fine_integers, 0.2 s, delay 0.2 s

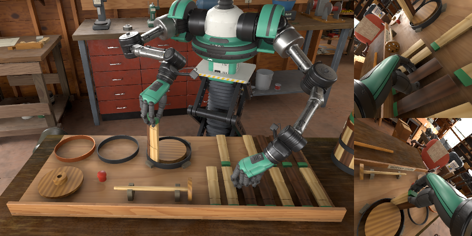R 592 -48 960, 9 -3 -100, 96 -25 9, 12, tips 14 34 125, 22 60 127, 3 60 128, -10 40 66, -21 39 60. L 566 282 788, 1 0 -100, -42 91 0, 33, tips 15 -23 124, 24 -71 125, 6 -71 125, -10 -40 66, -22 -39 59. Base. Camera 1251 368 1440, -76 -39 -52, -45 90 -1
59155,-4845,95968,24222,18731,798,1152,1352,3369,12523,2161,6006,12727,298,6036,12777,-969,3997,6617,-2140,3920,5959,56607,28167,78829,-6783,30626,-38,3300,1482,-2276,12421,2404,-7079,12520,621,-7074,12496,-985,-4034,6590,-2163,-3870,5924,0,0,0

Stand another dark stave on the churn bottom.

59170,-4843,95949,24222,18731,791,1973,1406,2919,12491,2108,6636,12670,347,6645,12726,-1020,3999,6613,-2081,3920,5979,56594,28172,78755,-6782,30651,18,1549,1620,-3894,12034,2301,-6407,12384,622,-6430,12315,-986,-4034,6340,-2063,-3970,5724,1,-10,0
